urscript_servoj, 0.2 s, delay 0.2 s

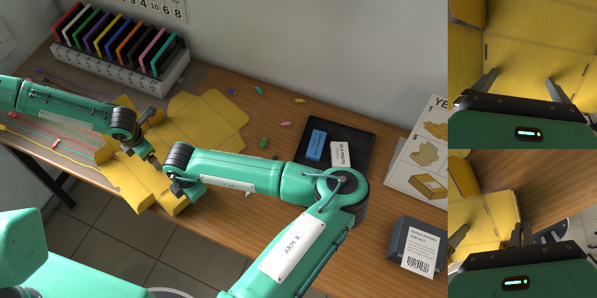R joints 86 26 -104 115 -101 77 -62, 458 -44 61, 1 1 -100, -46 -89 -1, 5. L joints 95 35 -123 106 79 -54 47, 561 155 16, 12 -6 -99, -46 -89 0, 108. Torso joints 648. Base. Camera 94 -314 1044, 47 20 -86, 34 -94 -4
servoj([1.4932, 0.4473, -1.8133, 1.9998, -1.7625, 1.3448, -1.0751]) # right
rq_move(242) # right
servoj([1.6648, 0.6035, -2.1458, 1.8430, 1.3817, -0.9499, 0.8205]) # left
rq_move(5) # left
set_torso([0.648])
set_base([0.000, 0.000, 0.0000])

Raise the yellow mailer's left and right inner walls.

servoj([1.5535, 0.4051, -1.7525, 1.9710, -1.6731, 1.4023, -1.0956]) # right
rq_move(255) # right
servoj([1.6547, 0.5977, -2.1513, 1.8356, 1.3731, -0.9453, 0.8244]) # left
rq_move(4) # left
set_base([0.000, 0.000, -0.0001])
